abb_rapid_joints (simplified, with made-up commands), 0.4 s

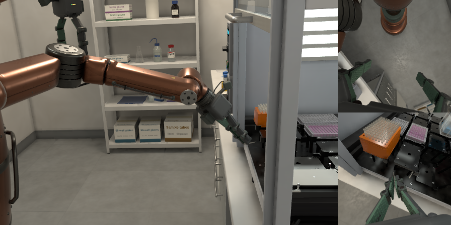R joints 110 -16 130 79 95 33 -43, 853 -275 62, 56 -35 -75, -18 -94 30, 5. L joints 121 65 -86 89 -59 100 -129, 504 153 349, 0 0 -100, 0 100 0, 138. Torso joints 362. Camera 22 -922 498, 60 74 -31, 76 -64 -5
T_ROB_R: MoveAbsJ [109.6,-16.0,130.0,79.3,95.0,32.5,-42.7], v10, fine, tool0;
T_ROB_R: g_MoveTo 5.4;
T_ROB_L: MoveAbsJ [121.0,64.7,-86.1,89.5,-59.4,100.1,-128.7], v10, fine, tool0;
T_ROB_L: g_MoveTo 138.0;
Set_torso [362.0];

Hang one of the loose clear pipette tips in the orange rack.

T_ROB_R: MoveAbsJ [112.9,-16.1,126.4,76.4,90.1,36.7,-91.9], v200, fine, tool0;
T_ROB_R: g_MoveTo 6.6;
T_ROB_L: MoveAbsJ [120.9,64.7,-86.1,89.5,-59.5,100.0,-128.6], v10, fine, tool0;
